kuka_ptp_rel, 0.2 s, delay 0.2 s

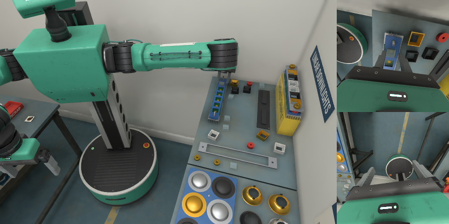R joints 109 11 -90 82 -72 96 -108, 577 39 1115, 0 0 -100, 0 -100 0, 110. L joints 117 61 89 104 -97 -65 -4, -89 728 859, 0 1 -100, 34 94 1, 40. Torso joints 584. Base. Camera 880 430 1633, -69 -2 -72, 3 100 -6

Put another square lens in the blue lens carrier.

R: PTP_REL {A1 0.00, A2 0.07, A3 0.01, A4 0.08, A5 0.00, A6 -0.01, A7 0.01}
L: PTP_REL {A1 -2.05, A2 1.58, A3 1.40, A4 -8.32, A5 -2.41, A6 0.33, A7 8.50}
L: GRIP(41.0)
